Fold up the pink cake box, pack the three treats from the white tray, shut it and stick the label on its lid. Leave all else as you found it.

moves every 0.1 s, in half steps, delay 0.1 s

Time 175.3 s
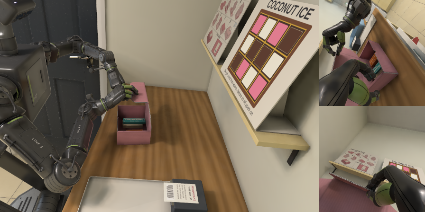C531 R485622467584527548529404504000t515539623i523552624m507554624r490543556l478542551e438648368 L464647510541591509477501597031t515476624i524430625m506430625r490459565l479461559e384604576

R457512491503492510500 L508478566495482522500
R455516490503492508500e486508482 L520482565493484521500
R451520490501492506500 L525486560494486519500
R449526490499494508500 L523490543496488516500
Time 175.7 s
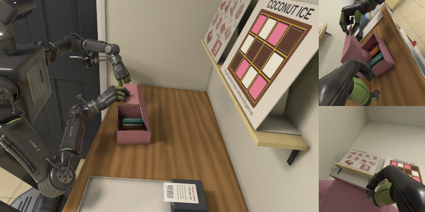C531 R476624466580530552533406504000t515539623i523552624m509553624r490543556l478542551e435650365 L465644525525596508465501594031t515476624i524430625m506430625r490460566l479461559e381602577

R447532489499496508500i498491496 L513494524499492510500
R449538492499498506500 L505496511
R453544492499498506500e471520492
R459546493499498506500e473516491
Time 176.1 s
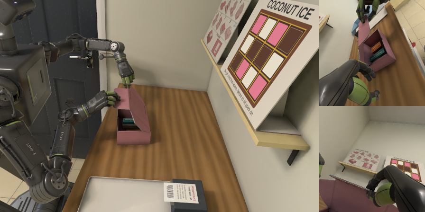C531 R465631464578533554536407504000t515539624i522552624m509553624r490543556l478542551e429655363 L468643530519598508460500592031t515476624i524430625m506430625r490460566l479461559e383602576

R463544493499498506500e473516493
R472534495499500506500e478512495 Le498492500
R486518498
Rt503524490i499492497m496485492
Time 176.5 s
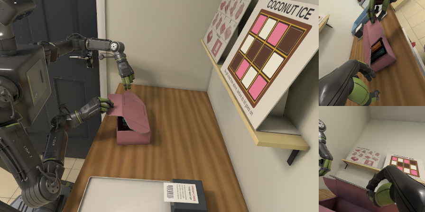C531 R459639463577535553539408505000t514539624i522551624m509554624r490543556l478542551e424658361 L468643530519598508460500592031t515476624i524430625m506430625r490460566l479461559e384602576

hold
R498502498500498502500
hold
hold
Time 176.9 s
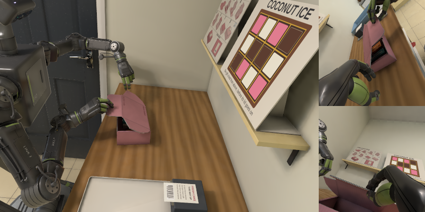C531 R458640463576535554539408505000t514539624i522551624m507554624r490543556l478542551e423658361 L468643530519598508460500592031t515476624i524430625m506430625r490460566l479461559e383601576

R500500498
hold
L499498496
hold
Rt505524489m497484491
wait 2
R510486501t503518492i499494497m497487493
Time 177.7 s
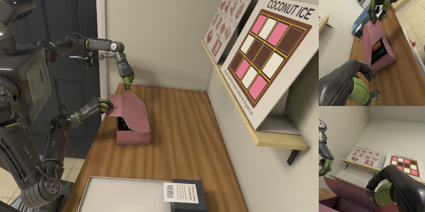C531 R458640463576535554539408505000t515539624i523551624m509554624r490543556l478542551e423658361 L468643530519598508461500592031t515476624i524430625m506430625r490460566l479461559e384601576

R520472503500498500500t501506498i500498499m498496498
R526464501500496498500t499499500i500501500m500501500
R528462502t499497500i500504500m500504500
R526462501500498502500t500496500i500505500m501505500
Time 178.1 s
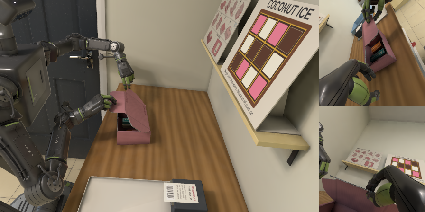C531 R463634464576535555538408506002t515537624i523553624m509554624r490543556l478542551e426656361 L468643530519598508460500592031t515476624i524430625m506430625r490460566l479461559e384601576

R522466501499500506500t500486500i500516501m499516501r500500503l500498504
R512476500499500506500t500488500m499513501r500499503l500499503 Le498512500
Rt500492500i500510501m498508501r500498507l501498505 Le500524498
Rr500499503l500500503 Le504526497
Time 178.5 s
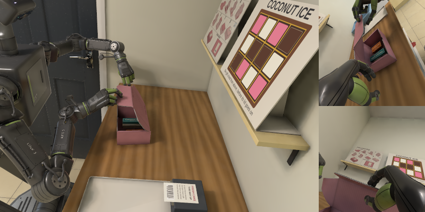C531 R467629465574538555542409506029t514525624i523568625m508569625r490542559l478540554e431653363 L468643530519598508460500592031t515476624i524430625m506430625r490460566l479461559e383602576

Ri501501500m499500500r500500502l500500503 Le504524497
Rm499500500r500500502l500500502 Le502528496
Le503536494
Rr500500502l501500501 Le505538493
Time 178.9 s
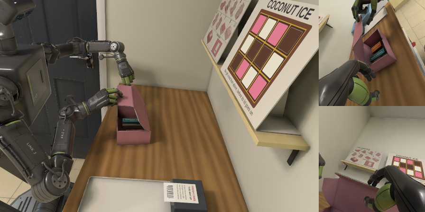C531 R467629465574538555542409506031t515523624i524569625m507570625r490541563l478540558e431653363 L468643530519598508461500592031t515476624i524430625m506430625r490460566l479461559e384608576

Rr500500502l501500501 Le507536491
L498496498500500500500e509538489
Le510542487
Rr500499501l500499501 L498498498e512546483
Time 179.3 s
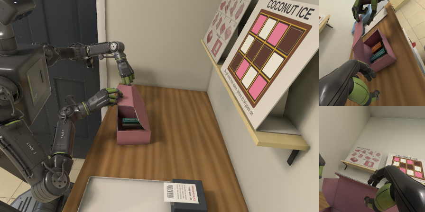C531 R467629465574538555542409506031t515523624i524569625m506570625r490541565l479540559e431653363 L468643530519598508461500592031t515476624i524430625m506430625r490460566l479461559e386616574

Le515548480
R495492495500500502500e508494501 Le512540481
R487484494499500506500 L498498498500498500500
R486480486501500508500 L496494498492494499500
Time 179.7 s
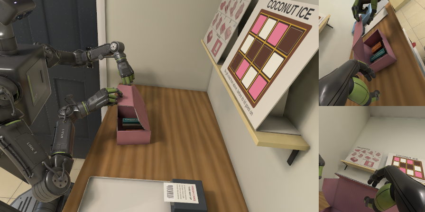C531 R466628464574539555543410506031t515523624i524569625m506570625r490540566l478539560e431653363 L468643530519598507461501592031t515476624i524430625m506430625r490460566l479461559e388625570

R491486473507500509500 L494488499478484499500
R499496458513498508500 L492484499466476500500
R509504449519498506500 L490482499458472501500
R515508445520498504500e470482436 L490482499454468500500
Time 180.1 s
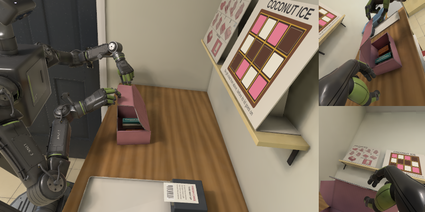C531 R465626458571540558548412501031t515523624i524569625m506570625r490540566l478539560e430652358 L467641529519598492449517584031t515476624i524430625m506430625r490460566l479461559e383626571

R519510444519498506500e472474434 L490482499452466500500e439518500
R521508444519496508500e472468436 L492484501450466500500e440526492
R523508446517496512500e473468440 L492484499450466500500e445538485
R525508447516498516500e477466447 L494484497450466500500e453554474
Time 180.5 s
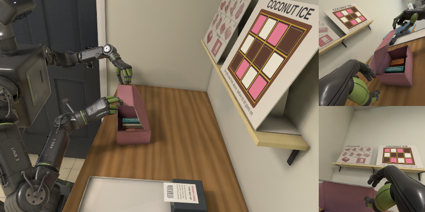C531 R470628447567535565553416490031t515523624i524569625m506570625r490540566l478539560e423647344 L466637528525589462431544557031t515476624i524430625m506430625r490460566l479461559e371629571

R529506449516498516500 L499486496450466500500e458562464
R530506451518498516500 L502488496450464500500e460556463
R532508454520496517500 L507490495450466500500e464548465
R536506456522496519500 L511492493450466500500e468544464
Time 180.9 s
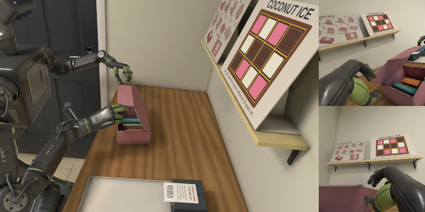C531 R476630437562534571564425481031t515523624i524569625m506570625r490540566l478539560e418639334 L466634527539570440421559518031t515476624i524430625m506430625r490460566l479461559e361641565

R539504459524496519500 L515492492450466500500e472538464
R541504463526496519500 L517494490450464498500
R540508469526496519500 L519502490452464500500
R541512477526494521500 L516508488450466500500e483538460
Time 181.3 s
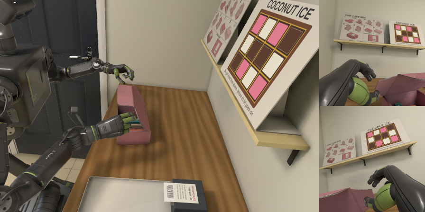C531 R484631429554529579574440471031t515523624i524569625m506570625r490540566l478539560e415633328 L471632525556545431422558474031t515476624i524430625m506430625r490460566l479461559e355649557

R540516485526494521500 L512514483450466498500
R532514490522496517500 L508514485458472499500e503584398
R515508496511498509500 L505506493478486499500e506546438
L502502498494496501500e502512482
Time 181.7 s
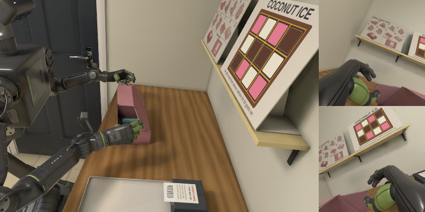C531 R492634426548522585583456465031t515523624i524569625m506570625r490540566l478539560e414634328 L474634523572523434432545442031t515476624i524430625m506430625r490460566l479461559e353662542

Re498506504 L500498502
hold
hold
hold
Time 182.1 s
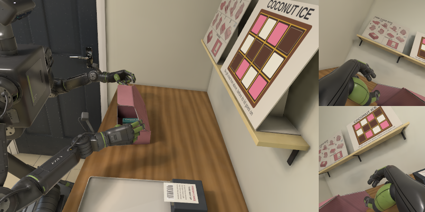C531 R492634426548523585583456465031t515523624i524569625m506570625r490540566l478539560e414634328 L474634523572522434432544441031t515476624i524430625m506430625r490460566l479461559e353664540

hold
hold
R500498502 L498500502
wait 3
R511506509501500496500e500526516 L515506496501500494500
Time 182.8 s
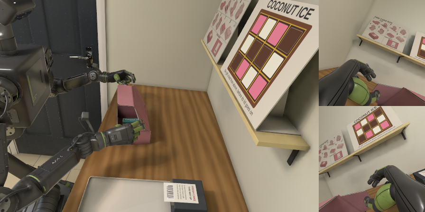C531 R492634427548523585583456465031t515523624i524569625m506570625r490540566l478539560e414635328 L474634523572523434432544441031t515476624i524430625m506430625r490460566l479461559e353663540

R520514519501500490500e498550534 L530514490501500490500
R521516525501500490500e497556540 L534516486501500492500
R515510524501500494500e497548538 L526510485501500494500
R509506523 L517506480
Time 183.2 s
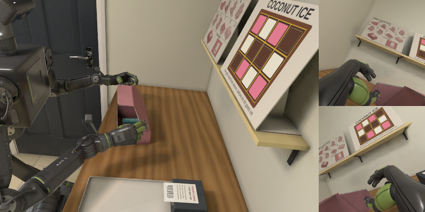C531 R495637430548520585581452465031t515523624i524569625m506570625r490540566l478539560e414643334 L479636521573520434434548442031t515476624i524430625m506430625r490460566l479461559e357663541

R501502524500502498500 L511502477500500498500
R499500526 L509500475
R499500526 L507498477
L502498484
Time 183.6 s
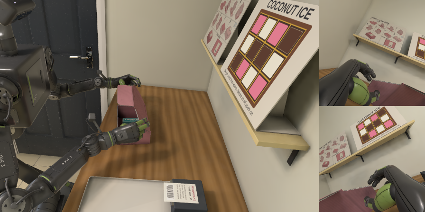C531 R496638436549519585580451465031t515523624i524569625m506570625r490540566l478539560e415648340 L482637517573518434435549442031t515476624i524430625m506430625r490460566l479461559e361667537

R498498504
hold
L498498500
hold
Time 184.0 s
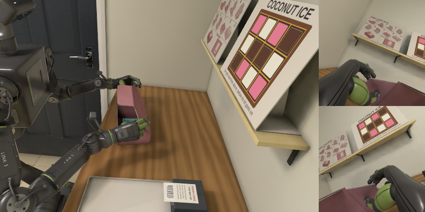C531 R496638437549519585580451464031t515523624i524569625m506570625r490540566l478539560e416649341 L483637515573518434435549442031t515476624i524430625m506430625r490460566l479461559e362668534

hold
Rt500504500i500495500m500495500 Lt500496500i500504500m500505500
hold
Rt500504500i500494500m500495500 Li500504500m500505500
Rt500504500i500494500m500495500 Lt499497500i500504500m501505500
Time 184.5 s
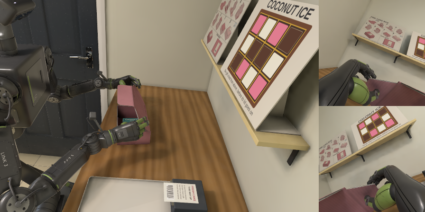C531 R496638438549519585580451465023t515527624i524565626m506565625r490540566l478539560e416649341 L483637515573518434435549442024t516473624i524433625m506435625r490460566l479461559e362668534

Ri500494500m500495500 Li500504500m501505500
Rt500504500i500494500m500495500 Lt500497500i500504500m500505500
Rt500504500i500494500m500495500 Lt500497500i500504500m500505500
Rt500504500i500494500m500495500 Lt500497500i500504500m500505500
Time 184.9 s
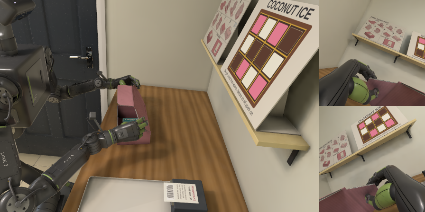C531 R496638438549519585580451465012t515531624i524558626m506559625r490540566l478539560e416649341 L483637515573518434435549442016t515470624i524438625m506441625r490460566l479461559e362668534

Rt500504500i500494500m500495500 Lt500497500i500504500m500505500
Rt500504500m500495500 Lt500497500i500504500m500505500
Rt500502500m500495500 Lt500496500i500504500m500505500
Rt501510497i498494498m500496498r500500499l500500499 Lt500496500i500504500
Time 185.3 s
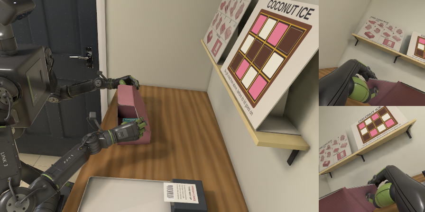C531 R496638437549519585580451465004t515534625i525552626m506553626r490540566l478539560e416649341 L483637515573518434435549442007t515466624i524443625m507446626r490460566l479461559e362668534

Rt503521492i497489495m499493495r500500497l501500497 Lt500502500i500505500m500500499
Rt504528488i496487494m499490493 Lt500502500i500505500
R500496500t504527488i497490495r500500497l501501497 Lt501490497i499503498m499507497r500500499
Rt504527488i496489495m499489494r500500497l501501497 Lt502479493i498506496m499512495r500500497l500499498
